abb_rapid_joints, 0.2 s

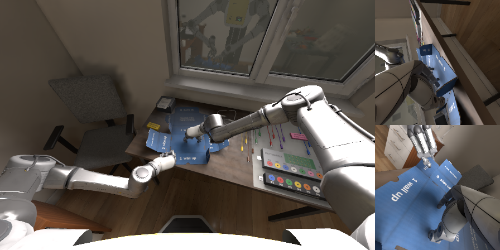R joints 74 38 -114 95 50 -8 14, 594 -28 18, 15 1 -99, 6 100 2, 41, tips 12 10 133, 16 87 135, 7 47 76, -11 44 67. L joints 37 52 -98 119 -39 -54 28, 478 112 59, 83 17 -54, -14 99 10, 16, tips 15 -28 134, 17 -73 135, 7 -47 80, -11 -44 71. Torso joints 770. Base. Head 0 49. Camera 130 0 707, 66 0 -75, 0 -100 0
T_ROB_R: MoveAbsJ [74.1,37.9,-113.9,95.2,49.6,-7.9,13.6], vmax, fine, tool0;
T_ROB_R: g_MoveTo 41.2;
T_ROB_R: Set_thumb [11.9,9.5,133.4];
T_ROB_R: Set_index [15.8,86.8,135.4];
T_ROB_R: Set_middle [6.7,46.9,75.8];
T_ROB_R: Set_ring [-10.6,43.7,67.4];
T_ROB_L: MoveAbsJ [37.2,51.5,-98.1,119.4,-39.2,-54.0,27.6], vmax, fine, tool0;
T_ROB_L: g_MoveTo 15.9;
T_ROB_L: Set_thumb [14.8,-27.8,134.0];
T_ROB_L: Set_index [16.5,-73.0,135.4];
T_ROB_L: Set_middle [6.9,-47.0,80.3];
T_ROB_L: Set_ring [-10.6,-44.0,71.4];
Set_torso [770.4];
Set_base [0.0,0.0,0.0];
Set_head [-0.1,48.7];

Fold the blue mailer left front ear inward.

T_ROB_R: MoveAbsJ [73.4,37.2,-114.4,94.0,49.9,-7.4,13.3], vmax, fine, tool0;
T_ROB_R: g_MoveTo 40.8;
T_ROB_R: Set_thumb [11.9,11.1,134.0];
T_ROB_R: Set_index [15.9,87.5,135.6];
T_ROB_R: Set_middle [6.7,47.0,76.9];
T_ROB_L: MoveAbsJ [37.4,51.6,-98.1,119.5,-38.9,-53.9,27.6], vmax, fine, tool0;
T_ROB_L: g_MoveTo 16.3;
T_ROB_L: Set_thumb [14.7,-27.8,133.9];
T_ROB_L: Set_index [16.3,-73.4,135.4];
T_ROB_L: Set_middle [6.7,-47.7,80.5];
T_ROB_L: Set_ring [-10.6,-43.6,71.3];
Set_torso [769.5];
Set_head [0.0,48.7];
